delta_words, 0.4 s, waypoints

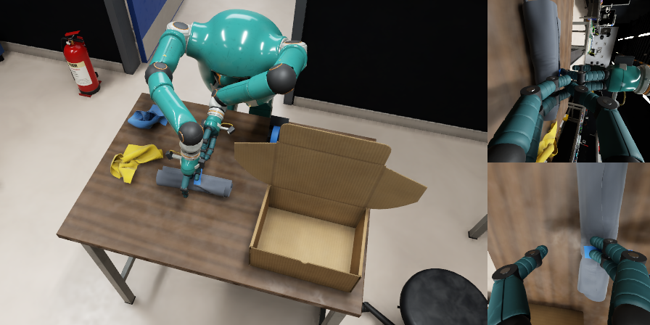R -174 1111 731, -11 99 -12, 24 14 96, 64, tips 0 -41 146, 12 40 147, -12 40 147. L -134 1086 838, -25 29 -93, -8 -96 -28, 0, tips 0 5 145, 12 -5 146, -12 -4 146. Base. Camera 1184, 1 80 60, 100 -1 0

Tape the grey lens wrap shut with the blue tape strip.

R down 3 tipaway 0 open 3t500499500i500500500m500507500 L left 4 down 2 near 16 tipaway 1t500498499i500501500m500503499
